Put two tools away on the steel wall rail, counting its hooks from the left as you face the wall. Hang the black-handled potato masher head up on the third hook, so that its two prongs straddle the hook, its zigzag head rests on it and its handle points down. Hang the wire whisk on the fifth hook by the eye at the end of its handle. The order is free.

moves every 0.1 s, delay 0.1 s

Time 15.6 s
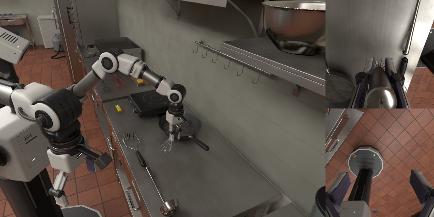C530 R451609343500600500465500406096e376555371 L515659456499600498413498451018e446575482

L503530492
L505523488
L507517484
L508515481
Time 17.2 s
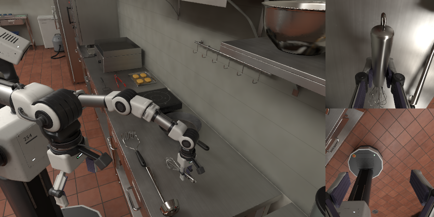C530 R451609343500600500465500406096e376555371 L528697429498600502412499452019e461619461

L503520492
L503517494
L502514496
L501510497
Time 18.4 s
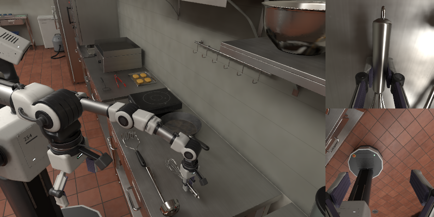C530 R451609343500600500465500406096e376555371 L531703425500600500412500452018e462627460

L499444506495497501500
L501443509492495501500
L504448512488493502500
L506452513485491502500
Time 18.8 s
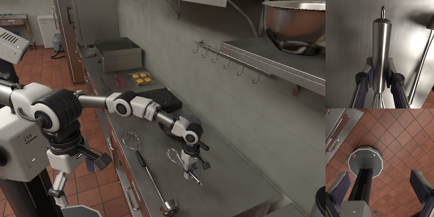C530 R451609343500600500465500406096e376555371 L532684427500600494414497449018e461615463

L507460515483490502500
L507465515482490502500
L507470515483490502500
L507471514483489502500
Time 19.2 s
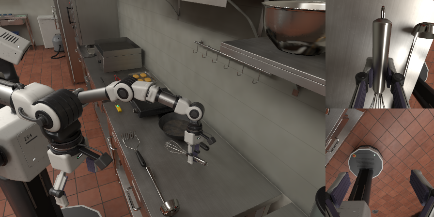C530 R451609343500600500465500406096e376555371 L535667432500596472422482440018e461603474

L507473514483489502500
L507473514483490501500
L507472514483490501500
L507472514483490502500
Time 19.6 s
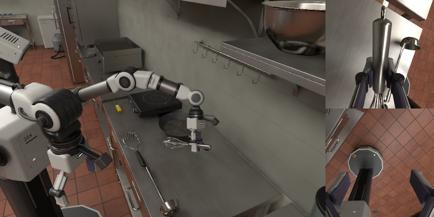C530 R451609343500600500465500406096e376555371 L539655438505585448433464435018e460594487

L507472515483490502500
L508473515483490501500
L508472514483489501500
L508472514483489502500
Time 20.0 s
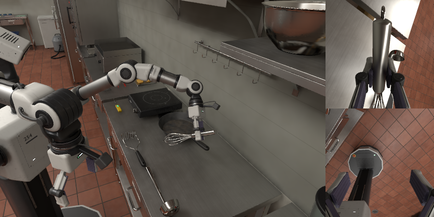C530 R451609343500600500465500406096e376555371 L542646443511573432442449437018e460591495

L508472514483490502500
L508472514483490501500
L508472514482489501500
L507472514483489502500
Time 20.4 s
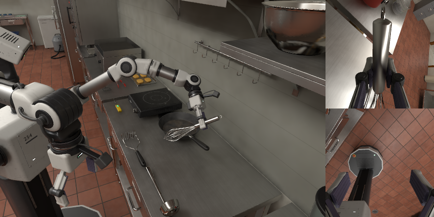C530 R451609343500600500465500406096e376555371 L547633449522553418453432444018e458587507

L507472514483490502500
L508472514483490501500
L508472514483490501500
L508472515483489501500
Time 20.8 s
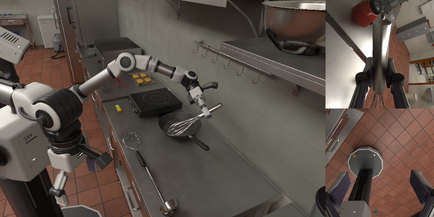C530 R451609343500600500465500406096e376555371 L550624455532535412461420454018e456585512

L508472514483489501500
L508472514483489501500
L507472514483490501500
L507472515483490502500
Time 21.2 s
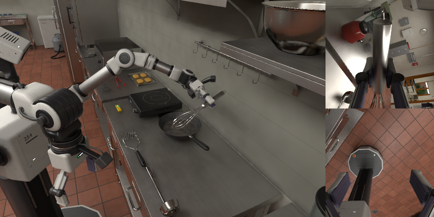C530 R451609343500600500465500406096e376555371 L554613461545515412468410469018e454583518

L508471515482490502500
L508472515483489501500
L510472515483489501500
L513472517484490501500
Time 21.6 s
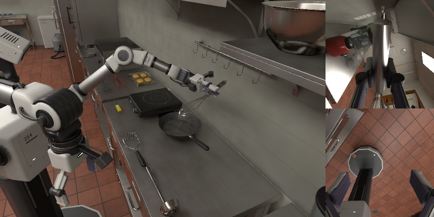C530 R451609343500600500465500406096e376555371 L558602467557495418474404487018e451582522

L518477516487492501500
L520484514491495500500
L516491509496497500500
L510496505
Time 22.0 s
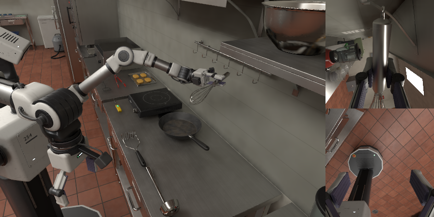C530 R451609343500600500465500406096e376555371 L566593474566481427476403503018e454585521

L503498502
hold
hold
hold
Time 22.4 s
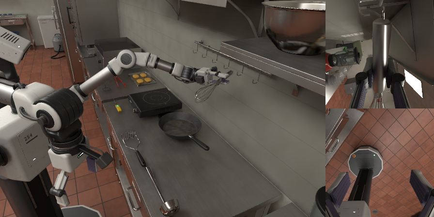C530 R451609343500600500465500406096e376555371 L568593475567481428476403503018e454585521

hold
L500499499
L501498500
L503498501
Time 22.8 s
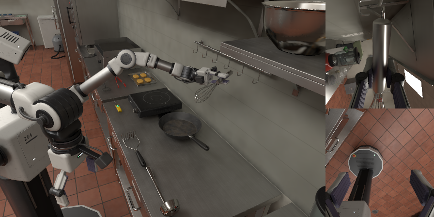C530 R451609343500600500465500406096e376555371 L569593475567481428476403503018e455586521

L503498501
L503498501499500500500
L503497501
L504498501
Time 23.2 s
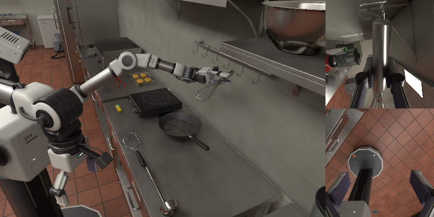C530 R451609343500600500465500406096e376555371 L571593476566481428476403503018e457588520

L504498501
L504498501500500499500
L503498501
L503499501
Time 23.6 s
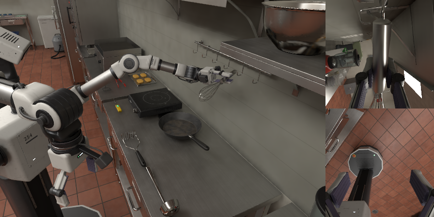C530 R451609343500600500465500406096e376555371 L573592477566481427475403503018e459591518

L503499502500500500500
L503500502
L501502501
L500503500
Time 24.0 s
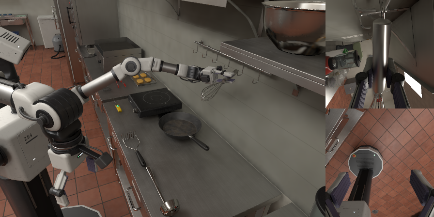C530 R451609343500600500465500406096e376555371 L575593478566481427476403503018e460594518

L499504500
L498504500
L498505500
L498505499
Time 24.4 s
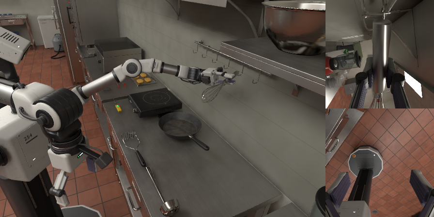C530 R451609343500600500465500406096e376555371 L576595478566481427475403503018e461595518

L498504499
L498503499
L498502500
hold
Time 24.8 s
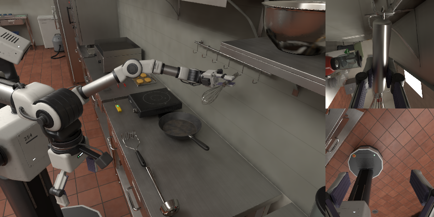C530 R451609343500600500465500406096e376555371 L576597478566481427475403503018e462596518

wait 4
L497498499
hold
hold
L497500499502500498500
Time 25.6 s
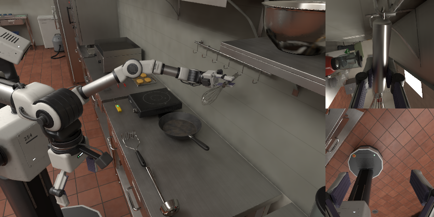C530 R451609343500600500465500406096e376555371 L576597478566481427475403503018e462596518

L497502499504500496500
L498506500507500493500
L500509501510499490500
L501511501512498488500
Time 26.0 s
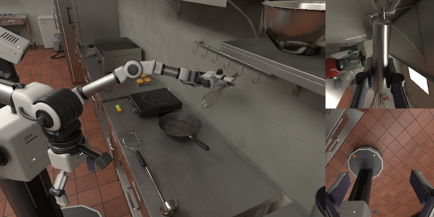C530 R451609343500600500465500406096e376555371 L576599478565482426469405496018e462597518

L502511501513498487500
L502511502513497487500
L503511503513496487500
L504510503513496488500
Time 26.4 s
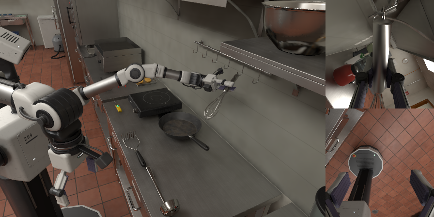C530 R451609343500600500465500406096e376555371 L579605480565484425451416476018e465603517

L504510503513496488500
L505509504513496488500
L505509505513495488500
L505508505514495489500
